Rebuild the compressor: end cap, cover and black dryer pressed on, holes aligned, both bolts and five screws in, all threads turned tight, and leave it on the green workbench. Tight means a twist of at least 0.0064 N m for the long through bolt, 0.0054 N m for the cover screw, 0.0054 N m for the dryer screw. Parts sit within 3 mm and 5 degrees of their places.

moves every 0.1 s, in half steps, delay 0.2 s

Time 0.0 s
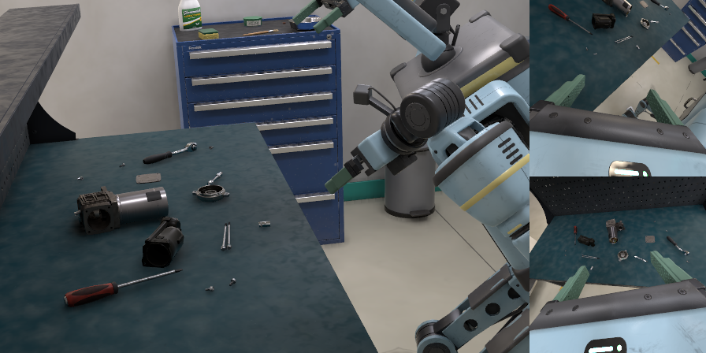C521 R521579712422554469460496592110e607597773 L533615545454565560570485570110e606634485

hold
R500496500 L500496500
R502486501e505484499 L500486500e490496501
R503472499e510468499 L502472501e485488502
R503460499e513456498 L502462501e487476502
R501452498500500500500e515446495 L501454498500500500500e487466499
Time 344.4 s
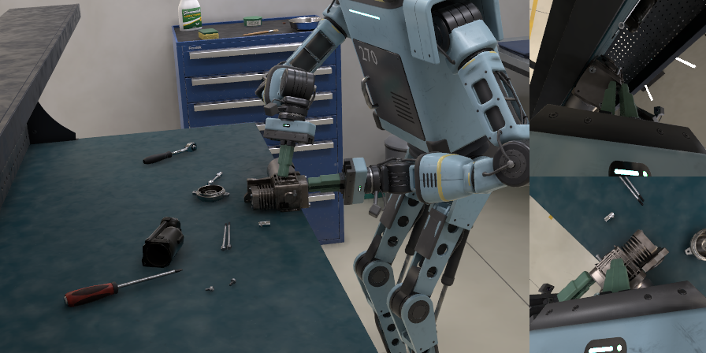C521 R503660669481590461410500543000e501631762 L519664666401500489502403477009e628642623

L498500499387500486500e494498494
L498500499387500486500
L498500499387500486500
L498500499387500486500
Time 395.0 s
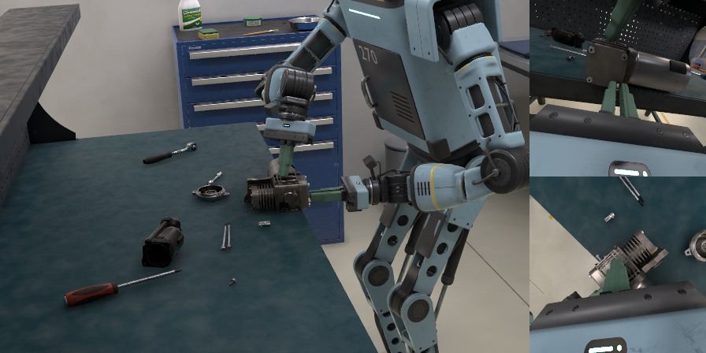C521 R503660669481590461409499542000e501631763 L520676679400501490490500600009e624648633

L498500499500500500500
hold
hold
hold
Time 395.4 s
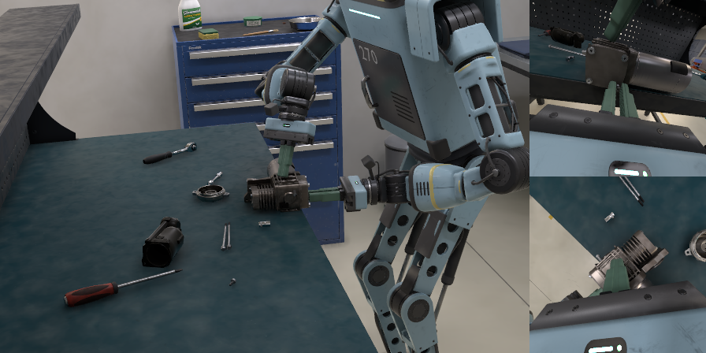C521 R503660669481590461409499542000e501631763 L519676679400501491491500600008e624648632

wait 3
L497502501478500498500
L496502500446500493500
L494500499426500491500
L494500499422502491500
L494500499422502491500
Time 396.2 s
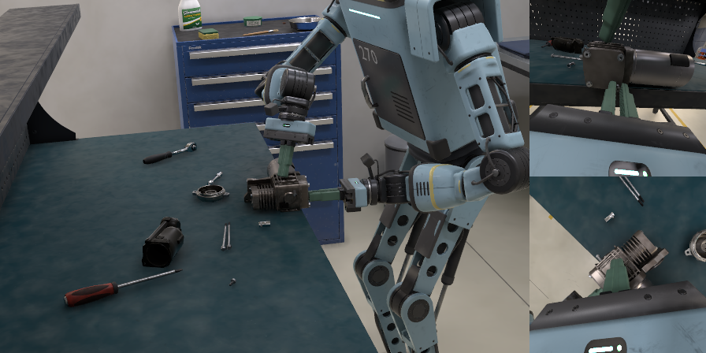C521 R503660669481590461409499542000e501631763 L519676679400501491492526596008e625648633

L492500498430500493500
L492500498458500496500
hold
L493500496497500501500
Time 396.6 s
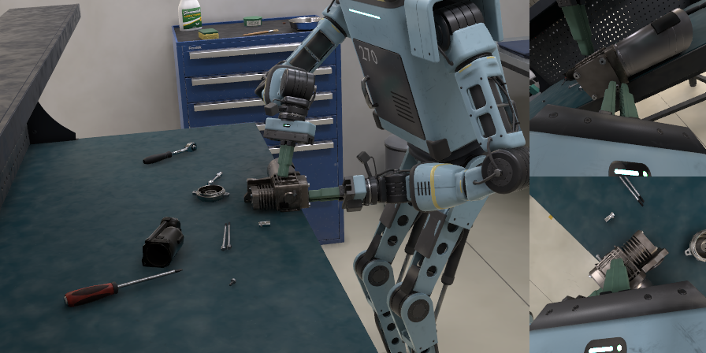C521 R503660669481590461409499542000e501631763 L519676679400501491495569572008e625649634

hold
hold
L501500498
L501500498493500500500
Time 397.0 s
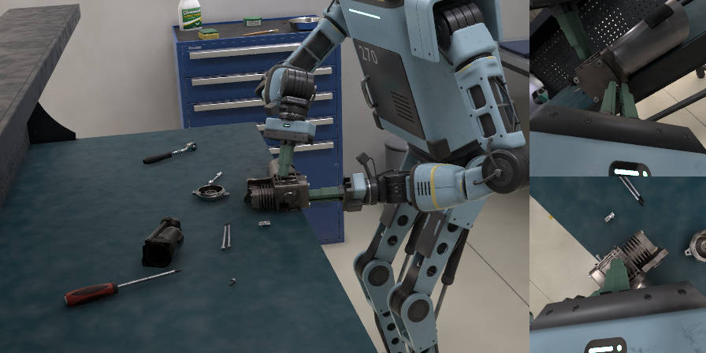C521 R503660669481590461409499542000e501631763 L519676679400501491495573568008e626649634

L501500498455500494500
L501500498422500491500
L502500497440500495500
hold
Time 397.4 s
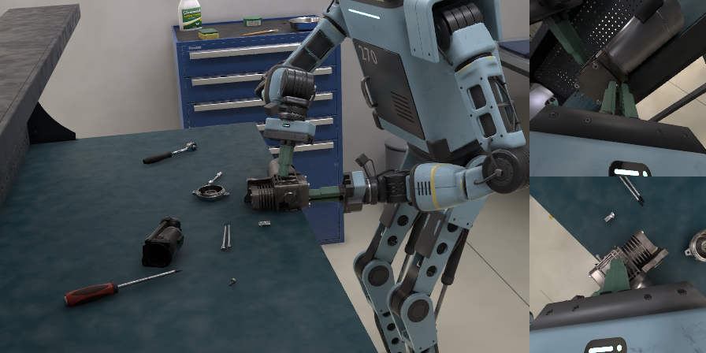C521 R503660669481590461409500542000e501631763 L519677679400502491498591542008e626649634

hold
hold
L499498497
L499498497500500500510
L499498497500500500505
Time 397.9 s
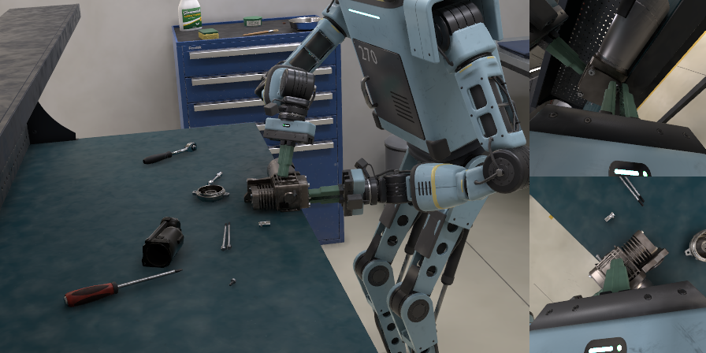C521 R503660669481590461409500542000e501631763 L519677679400501491498594533008e627649635

hold
hold
hold
hold
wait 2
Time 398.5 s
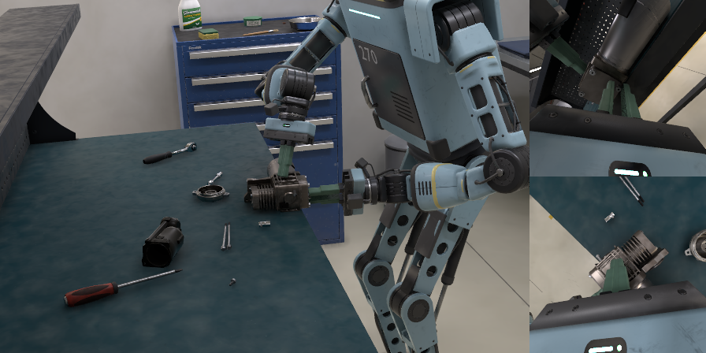C521 R503660669481590461409499542000e501631763 L519676679400501491498594533013e627649634

L497502498
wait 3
L500502500499498502504
hold
L498502499501498503500
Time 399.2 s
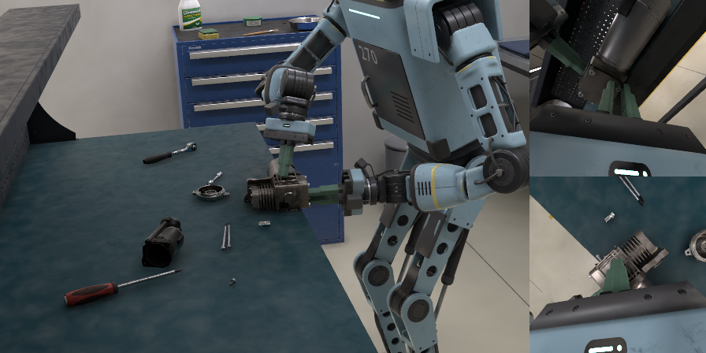C521 R503660669481590461409499542000e501631763 L519676679400501491498594533015e626649635

L495502497
hold
hold
L498500499
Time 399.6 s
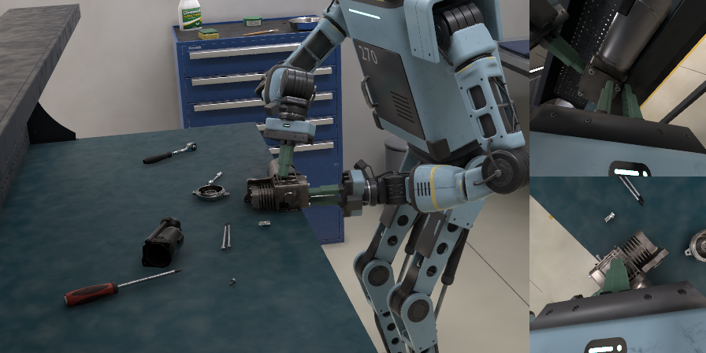C521 R503660669481590461409499542000e501631763 L519677679401499490496594533017e626649635

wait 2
L496500500
L491502499
L491502499499500497500
L492500498
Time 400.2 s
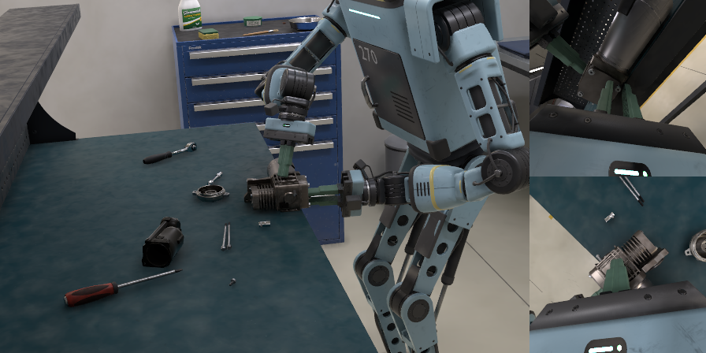C521 R503660669481590461409499542000e501631763 L518677679401499490496594533017e625650636

L498500499500500500500
hold
hold
hold
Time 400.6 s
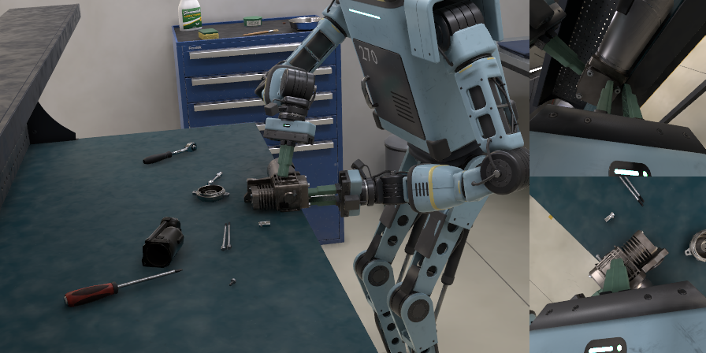C521 R503660669481590461409499542000e501631763 L517677679401500490497594533018e625650636

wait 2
L500502500546500504500
L500502500590500509500
L499500497605500511500
L499500497607500512500
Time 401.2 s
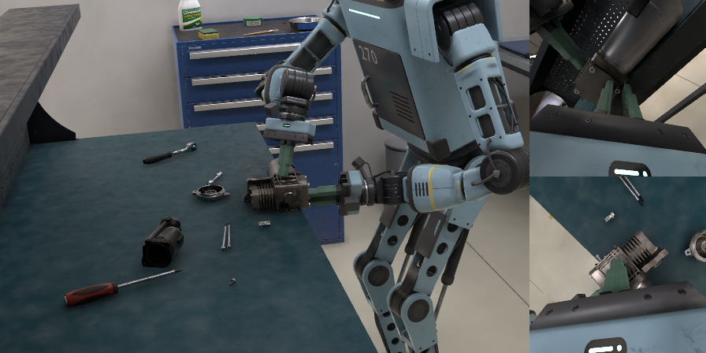C521 R503660669481590461409499542000e501631763 L517677679401501490494578562017e625650636

L500500500606500514500e492498490
L500500500604500513500
L498502499605500511500
L498502499607500512500
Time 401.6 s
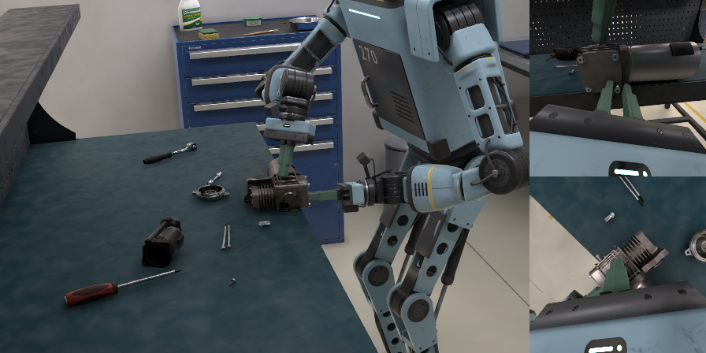C521 R503660669481590461409499542000e501631763 L518677679400500490491509599017e624649634

L498500499607498512500
L498500499605498511500
L498502499605500511500e492498493
L501502498606500514500
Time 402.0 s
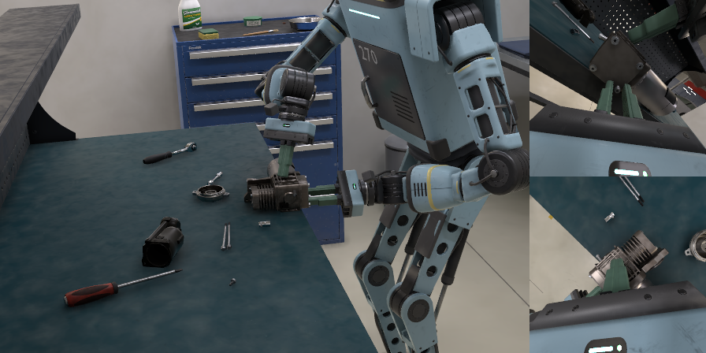C521 R503660669481590461409499542000e501631763 L517677679400501490492434575017e624649634

L499500497606498514500
R501524503 L498500499605500511500
L498500499605500511500
L500502500607500512500e494500494
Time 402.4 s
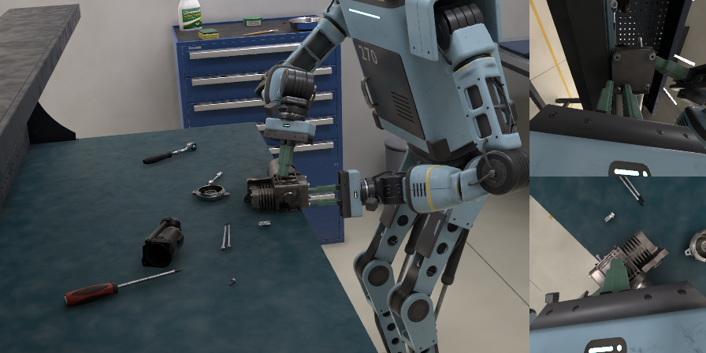C521 R503660669481590461409499542000e501631763 L517677679400500490499400504017e623649633

L500502500607500512500
L498500499605500511500
L498500499605500511500
R501522503 L498502499607498512500
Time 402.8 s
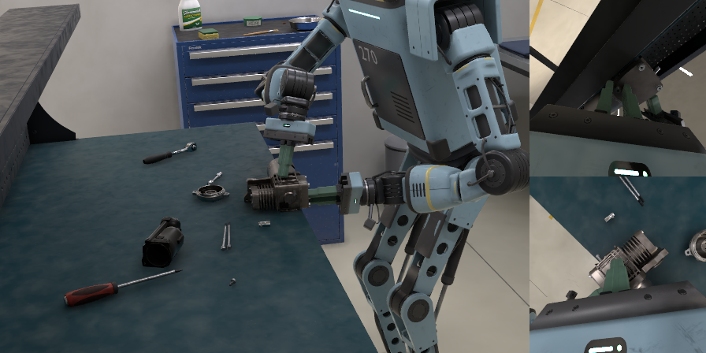C521 R503660669481590461409499542000e501631763 L517677679400501491506428431017e622649632

L498502499607498512500e493500496
L500500500606500514500
L498500499604500513500
L498500499598500512500
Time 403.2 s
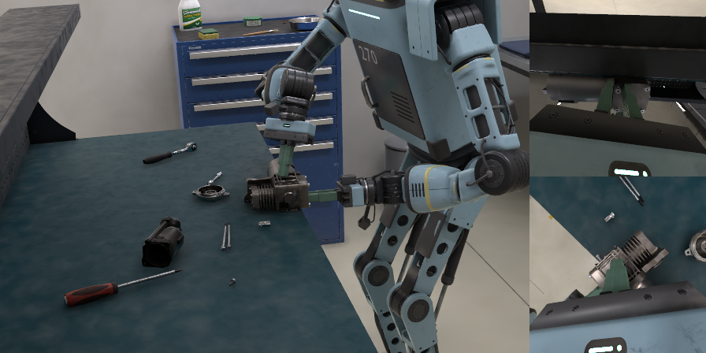C521 R503660669481590461409499542000e501631763 L517677679400500490510501400017e621649632

L498500499561500506500
L500502500522500502500
hold
hold
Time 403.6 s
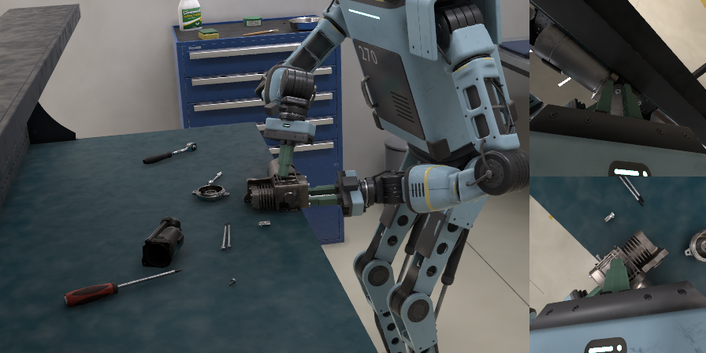C521 R503660669481590461409499542000e501631763 L517677679400501490509547412017e621649632

L499500497449500495482
L498500496401500490500
L499500497387500486500e498498499
L498500499385500485500
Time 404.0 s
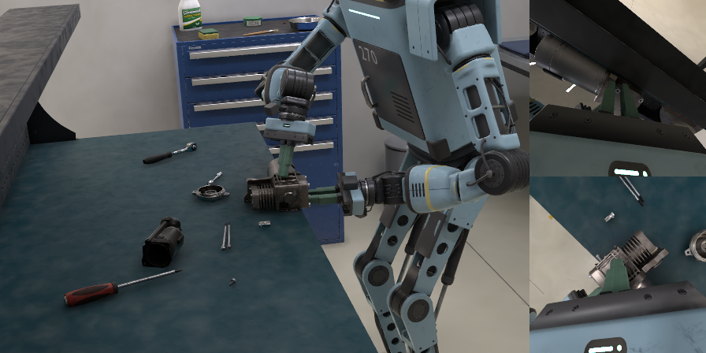C521 R503660669481590461409499542000e501631763 L518677679400500490509523403009e622649632

L498500499384500487500
L498500499386500488500
R501524503 L498500499387500486500
L498500499387500486500e500500500
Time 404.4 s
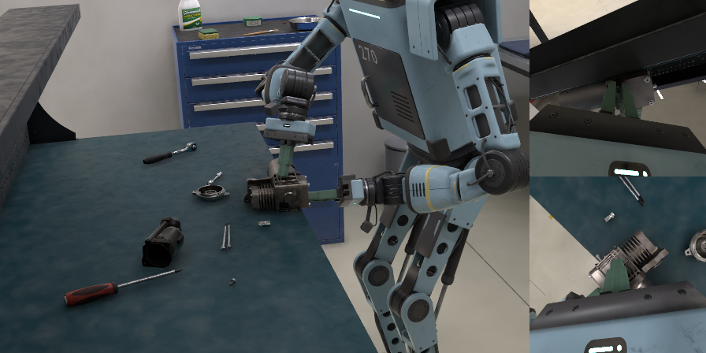C521 R503660669481590461409499542000e501631763 L517677679400500491507432427009e622649632

L498500499386500488500
L498500499384500487500
L498500499386500488500
L498500499387500486500
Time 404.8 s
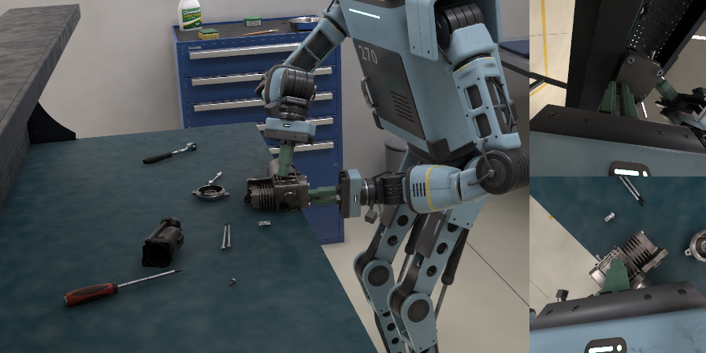C521 R503660669481590461409499542000e501631763 L517677679400500490500400495009e622649633

L498500499387500486500e502500501
L498500499386500488500
L498500499384502487500
L498500499385500485500
